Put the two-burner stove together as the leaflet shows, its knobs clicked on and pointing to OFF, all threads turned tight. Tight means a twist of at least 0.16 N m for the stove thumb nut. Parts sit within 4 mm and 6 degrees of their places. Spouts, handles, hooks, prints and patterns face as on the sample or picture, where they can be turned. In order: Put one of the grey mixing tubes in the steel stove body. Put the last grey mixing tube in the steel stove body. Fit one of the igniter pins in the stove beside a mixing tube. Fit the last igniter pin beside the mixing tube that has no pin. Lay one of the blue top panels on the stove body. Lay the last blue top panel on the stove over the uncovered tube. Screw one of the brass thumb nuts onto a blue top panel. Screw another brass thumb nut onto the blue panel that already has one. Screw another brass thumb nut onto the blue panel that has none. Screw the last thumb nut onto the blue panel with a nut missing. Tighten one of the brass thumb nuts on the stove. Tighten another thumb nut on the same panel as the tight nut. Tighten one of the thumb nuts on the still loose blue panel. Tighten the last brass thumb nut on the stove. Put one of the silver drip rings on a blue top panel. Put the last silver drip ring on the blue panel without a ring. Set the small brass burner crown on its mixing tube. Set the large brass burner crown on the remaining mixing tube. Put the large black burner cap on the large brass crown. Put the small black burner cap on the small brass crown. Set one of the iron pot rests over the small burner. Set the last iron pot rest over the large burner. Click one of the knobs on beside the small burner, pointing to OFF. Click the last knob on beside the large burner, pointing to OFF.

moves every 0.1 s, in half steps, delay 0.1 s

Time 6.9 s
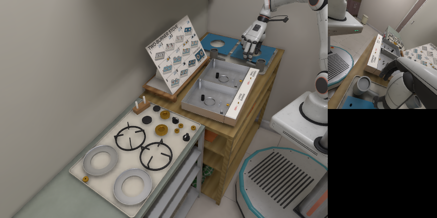C544 R618707570500600501430501429066t521523676i534610678m509610678r486557594l469556585e654599505

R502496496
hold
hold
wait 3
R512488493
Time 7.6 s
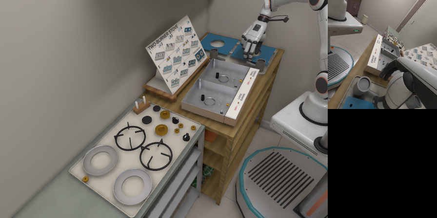C544 R619707570500600501429501429066t521523676i534610678m509610678r486557594l469556585e655599505

R525482486500504500500
R545492477498508500500
R558506472498510500500
R550510475498508500500
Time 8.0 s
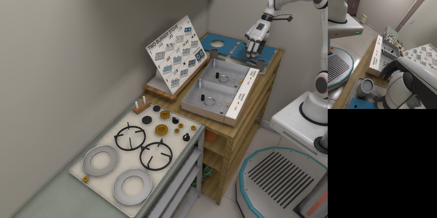C544 R624705567500600500427500431066t521523676i534610678m509610678r486557594l469556585e657596501

R535508482500506500500
R517504491
R506500496
hold
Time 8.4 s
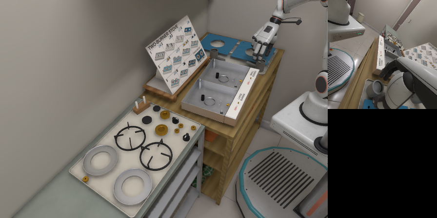C544 R632707564499600500424500435066t521523676i534610678m509610678r486557594l469556585e661594499

hold
hold
hold
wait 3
R496510496
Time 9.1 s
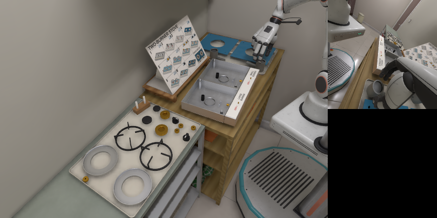C544 R632707564500600500424500435066t521523676i534610678m509610678r486557594l469556585e661594499

R492520495
R494524494
R498524496
R500524496
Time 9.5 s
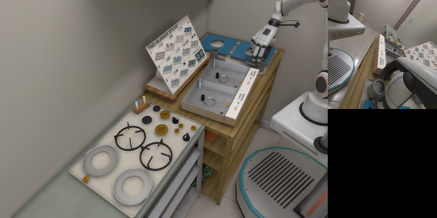C544 R631712563500600500424500435067t521523676i534610678m509610678r486557594l469556585e660595500

R500520498
R500510500
hold
hold
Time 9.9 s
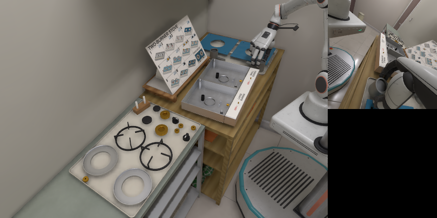C544 R631716563500600500424500435067t521523676i534610678m509610678r486557594l469556585e660596502

Rt500503500i500497500m500497500
Rt500505500i500495500m500495500
Rt500505500m500495500
Rt500504500i500495500m500495500
Rt500504500i500495500m500495500
Ri500495500m500495500
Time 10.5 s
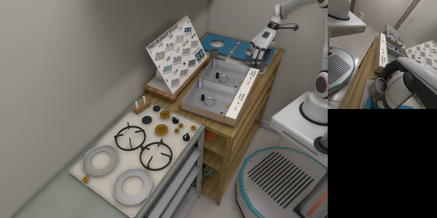C544 R631716563500600500424500435057t522527676i534606678m509605678r486557594l469556585e660596502

Rt500504500i500495500m500495500
Rt500504500i500501500m500495500
R502500498t500503500i500499500m500499500l501500499
Rt500509498i499495499m500497498r500500497l501500497
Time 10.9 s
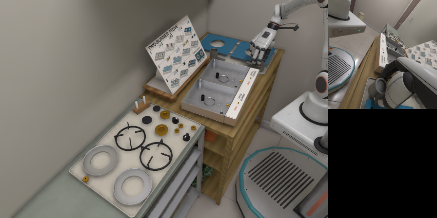C544 R631716563500600500424500435049t522530677i534600678m509600678r486557594l469556585e660596502

Rt501516496i499491498m499493497r500500496l501500496
Rt501518496i499491498m499491497r500500496
R500498498t501518496i499490498m500491497r500500496l501501496
Rm500491498r500500496
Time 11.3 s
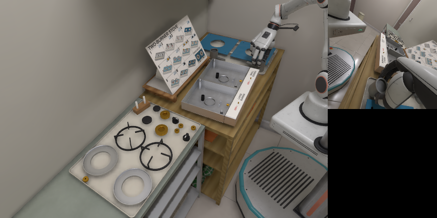C544 R631716563500600500424500435046t522532676i534600678m508599677r486557590l470556581e660596502

Rr500501496l501501497
Rr500501496l500501497
hold
Rr500501496l500501497
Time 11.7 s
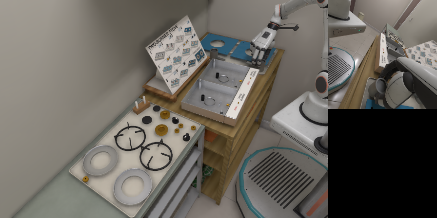C544 R631716563500600500424500435046t521532676i534600678m509599678r486557586l470557578e660596502

hold
R500496498r499501497l500501497
R500482498
R500462498500502500500r499502498
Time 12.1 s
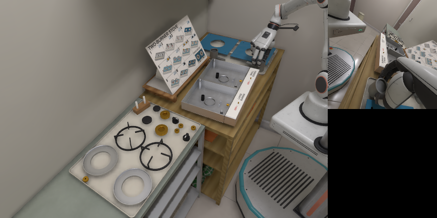C544 R631716563500600500424500435046t521532676i534600678m509599678r486558582l470558574e660596502

R496436496500510500500
R489424493500520500500
R479434489500538500500
R469456488500552500500
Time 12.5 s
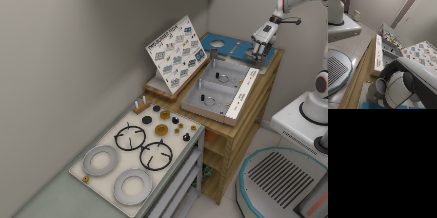C544 R630706563500600500421500439046t521532676i534600678m509599678r486560580l469559573e661591495

R465472486500558500500
R465480484500558500500
R467484484500560502500
R467488484502560502500
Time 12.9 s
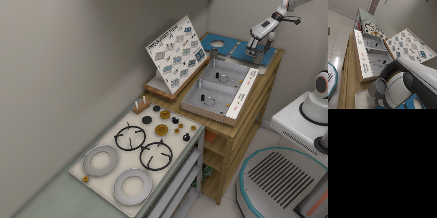C544 R622697560501600499402501479046t521532676i534600678m509599678r486560580l469559573e661584481

R465488484502560502500
R465490484502558500500
R467492484502558500500
R467494484504558500500
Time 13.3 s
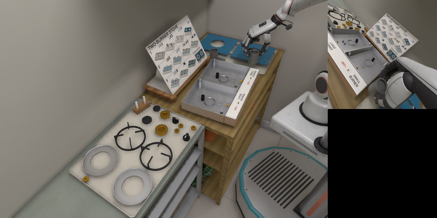C544 R614695557501600499403501524046t521532676i534600678m509599678r486560580l469559573e662580466

R469494486504554502500
R473496488502548502500
R477498490502542500500
R479498491502534498500
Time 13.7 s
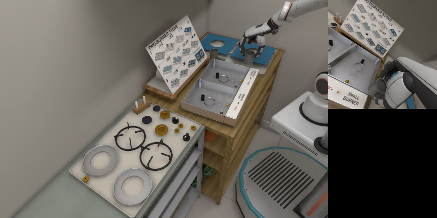C544 R608694554500600499420501561046t521532676i534600678m509599678r486560580l469559573e663578453

R482496493502530500500
R483498493502528500500
R485496493502526500500
R485496493500524500500
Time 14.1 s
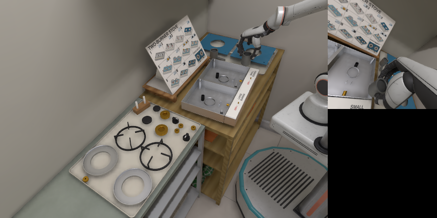C544 R603694553500600500438501578046t521532676i534600678m509599678r486560580l469559573e664578448

R486498495500524500500
R486498495500524500500
R487498493500524500500
R487498493500524500500
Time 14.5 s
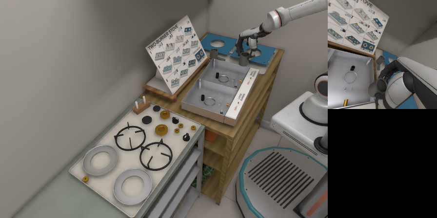C544 R600694552500600500453501588046t521532676i534600678m509599678r486560580l469559573e665578447

R486498495500526500500
R482496495500530500500
R482498493500532498500
R481498491502536498500
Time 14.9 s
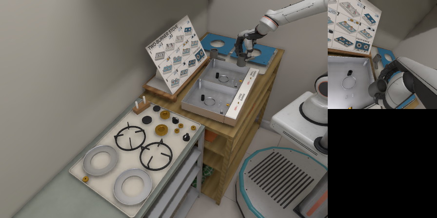C544 R596694550500600499472501596046t521532676i534600678m509599678r486560580l469559573e664578448

R473498490502546500500
R467498488500554500500
R465502488500558500500
R465504486500560498500
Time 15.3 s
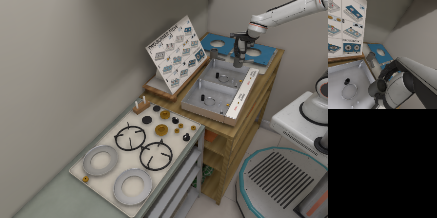C544 R591694548500600500506500600046t521532676i534600678m509599678r486560580l469559573e659578453

R465504486498560498500
R465506486498558500500
R467510486498558500500
R467512484498560500500
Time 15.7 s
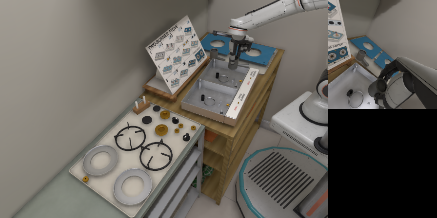C544 R583695546500600501549499587046t521532676i534600678m509599678r486560580l469559573e646581461

R465514484496558500500
R467520486496556500500
R471528488498550500500
R477532490498542500500
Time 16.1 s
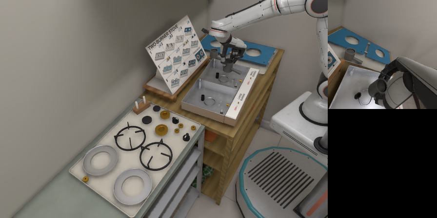C544 R575698543500600501582499557046t521532676i534600678m509599678r486560580l469559573e630588470

R485532493496528500500
R494528496496514500500
hold
R504500500500500502500
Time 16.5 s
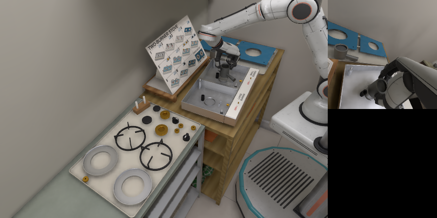C544 R571705541501600500593499537046t521532676i534600678m509599678r486560580l469559573e620595475

hold
hold
hold
hold
hold
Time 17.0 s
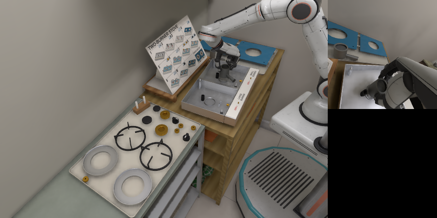C544 R571706541500600500593500537046t521532676i534600678m509599678r486560580l469559573e620595475

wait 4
R502504500500496500500
R502510500498490500500
R502514500498488500500
R504514500500490500500
R504514498500494500500
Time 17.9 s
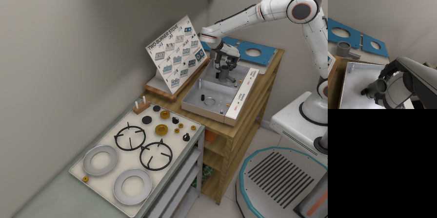C544 R571708541501600499591500542046t521532676i534600678m509599678r486560580l469559573e620595475

R502512498
R502514500
R504512500
R504506500
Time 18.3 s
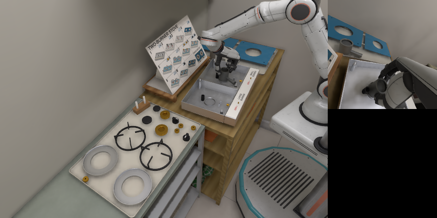C544 R571712541501600499590500545046t521532676i534600678m509599678r486560580l469559573e619595475

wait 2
Rt501509498i499495499m500495498
Rt500501500i500500501m500499500
Rt500499500i500501500m500501500
Rt500499500i500502500m500502500
Rt500499500i500503500m500503500
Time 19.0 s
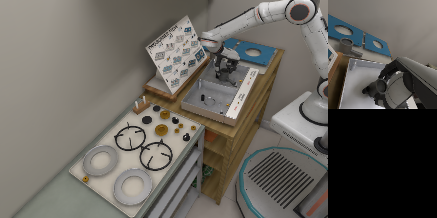C544 R571713541501600499589500545048t521530676i534600678m509599678r486560580l469559573e619596476

Rt500498500i500503500m500503500
Rt500492500i500508500m500510500r500500504l500499502
Ri500507500r500498505l501497508
Rt500496500r501496506l500499506
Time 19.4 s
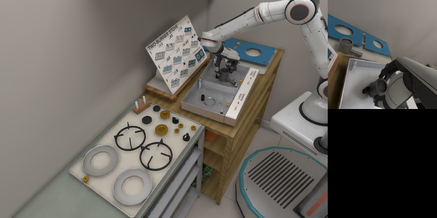C544 R571713541501600499590500545057t521527676i534605678m509604678r486560581l469559573e619596476

Ri500502500r500498508l500499503
Rl501500502
Rr500501505l501500502
Rr500500503l501500502
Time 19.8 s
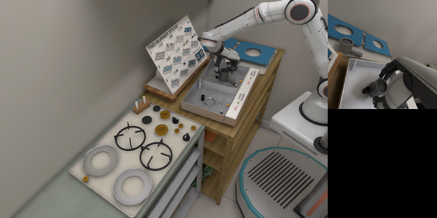C544 R571713541501600499590500545067t521523676i534610678m509611678r486557590l469557579e619596476

Rl500500502
R502492500r500500502l500500502
R502478500l500500502
R505462508500496500500
R507452522500488500500l501499501
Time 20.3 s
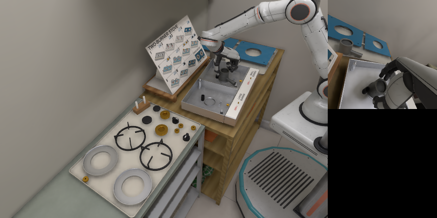C544 R571711541501600499590500545067t521523676i534610678m509611678r486557594l469557583e620595475

R511458549500476500500
R515476581500460500500l501499501
R515492597500452500500
R509498606502448502500
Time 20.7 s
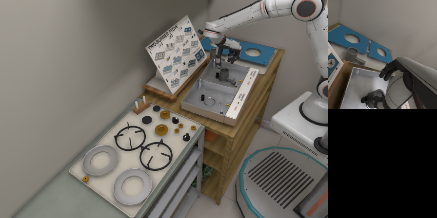C544 R572703549501600499583500556067t521523676i534610678m509611678r486557594l470556584e625592476

R497498606502448502500
R487500605504448502500
R479500604504448504500
R475500602504448504500
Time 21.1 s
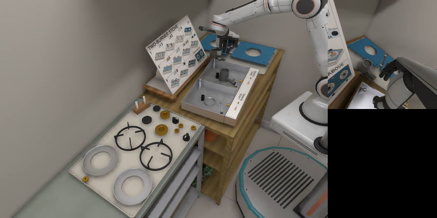C544 R572703575502600498550501586067t521523676i534610678m509611678r486557594l470555584e628593482

R474502592504452504500
R477508580504458504500
R482512557504470504500
R488514537502482504500
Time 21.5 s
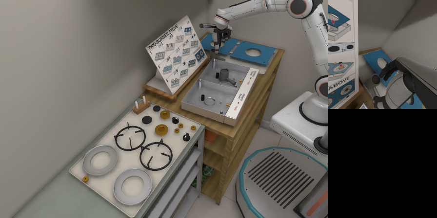C544 R566705595502600499517501599067t521523676i534610678m509611678r486557594l470555584e628598490

R495514516502492504500
R500506506
hold
R500498498502500500500
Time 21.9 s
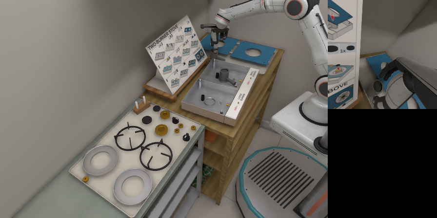C544 R565707600500600499508501600067t521523676i534610678m509611678r486557594l470555584e627600494

hold
hold
R502498500
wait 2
R502510504
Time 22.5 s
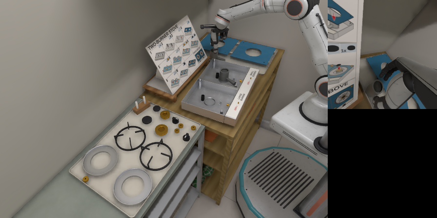C544 R565707600501600500508500600067t521523676i534610678m509611678r486557594l470555584e627600494

R501520508
R500526506
R500522502
R502522500
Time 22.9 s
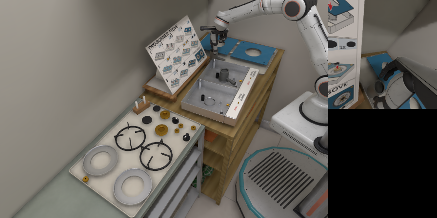C544 R564711602501600500508500600067t521523676i534610678m509611678r486557594l470555584e626602495

R502518498
R502510498
hold
R502498500
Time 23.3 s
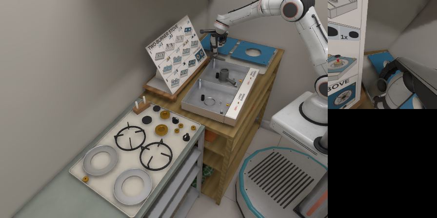C544 R564715602501600500508500600067t521523676i534610678m509611678r486557594l470555584e625604496

hold
Rt500503500i500497500m500498500
Rt500505500i500495500m500495500
R502500498i500495500
Rt500504500i500495500m500495500
Rt500503500i500495500m500495500
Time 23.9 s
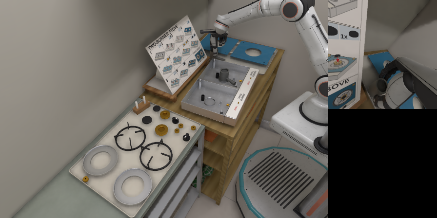C544 R564716602501600500508500600057t521527676i534605678m509606678r486557594l470555584e625604496

Rt500503500i500495500m500495500
Rt500503500i500495500m500495500
Rt500504500i500499500m500495500
Rt500499500i500501500m500499500
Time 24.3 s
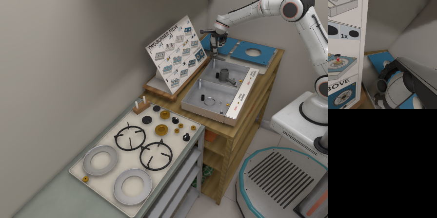C544 R564716602501600500508500600049t521530676i534600678m509600678r486557594l470555584e625604496

Rt501506499i499496499m500498499r500500498l500500499
R502498500t501513498i499492499m500495498r500500496l500500496
Rt501519496i499490498m500492497r500500496l501500496
Rr500500496l501501496
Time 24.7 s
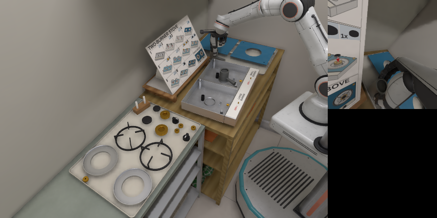C544 R564716602501600500508500600047t521531676i533599678m509599678r486557592l470555583e625604497

Rt501519497i499490498m500491498r500500496l501501496
Rr500500496
Rr500501496l500501497
Rt501518496r500501496l500501497
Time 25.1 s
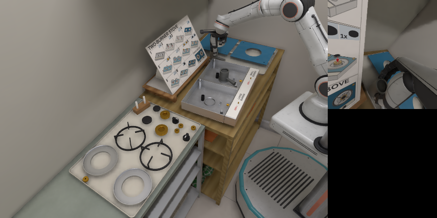C544 R564716602501600500508500600046t521532677i534599678m509599678r486557586l470557577e625604497

R502500498
Rr499501496l500501497
R502496498
R502482498
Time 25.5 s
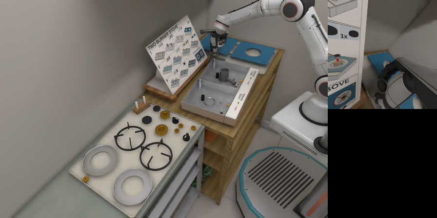C544 R564716602501600500508500600046t521532677i534599678m509599678r486558582l470558574e625604497

R502464498i499489498r500502499l500501499
R500434498
R499412490500498500500
R493406462500496500500t502518496r499502499
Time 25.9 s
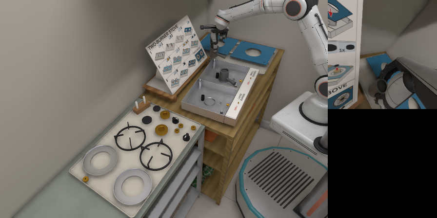C544 R564706601500600500508500600046t521532677i534599678m509599678r486559580l469559572e627601494

R489416431500494500500
R483438403500494500500
R480464387498492500500
R480488379498492498500
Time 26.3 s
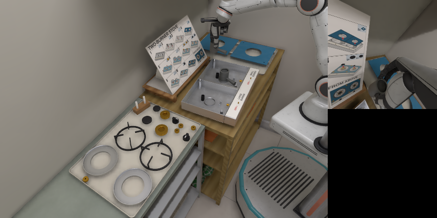C544 R561690585500600501503499600046t521532677i534599678m509599678r485561580l469559572e632591482

R480498377498492498500
R480504379496492500500
R480504379496490500500
R480504377496490498500
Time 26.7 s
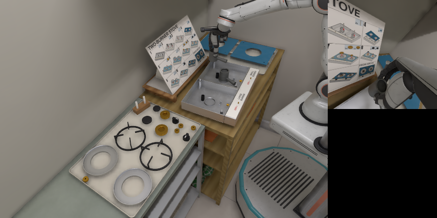C544 R556690559500600501497499600046t521532677i534598678m509599678r485561580l469559572e638585469

R478506375498492498500
R480506379498492500500
R480506377496490500500
R480506379496490500500
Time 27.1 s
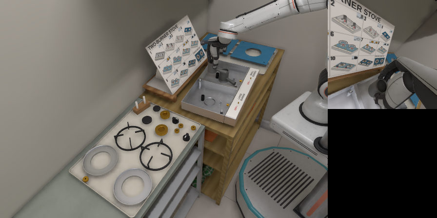C544 R552691535500600502491498600046t521532677i534598678m509599678r485561580l469559572e643581459

R480510379496490500500
R480518381496492498500
R480526387496492498500
R484542407496492500500
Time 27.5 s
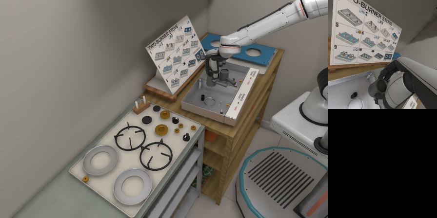C544 R546694506500600502484498599046t521532677i534598678m509599678r485561580l469559572e645580453

R489550433
R495546462
R499534484496498500500
R502518496
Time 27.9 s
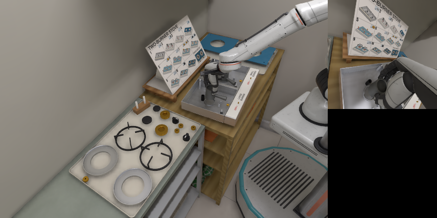C544 R544704493500600501481499598046t522532677i534598678m509599678r485561580l469559572e641581451

hold
R502498500
R502498500500500500500
hold
hold
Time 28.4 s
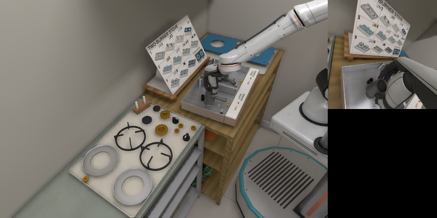C544 R544706493500600500480500598046t522532677i534598678m509599678r485561580l469559572e640581451

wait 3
R502506500
R500516502500500498500
R500518502
R500514502
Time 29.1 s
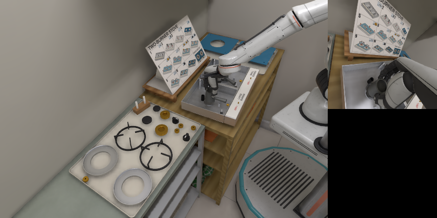C544 R544707493500600500480500598046t522532677i534598678m509599678r485561580l469559572e638582451

R502512500
R502512500
R502510500
R502508500
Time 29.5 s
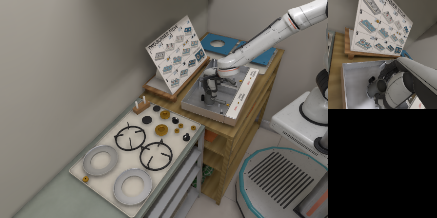C544 R544711493501600500480500598046t522532677i534598678m509599678r485561580l469559572e636583451

R502504500
hold
hold
R504500502t501510499i499495499m500496499
Rt501500500i500499500m500499500
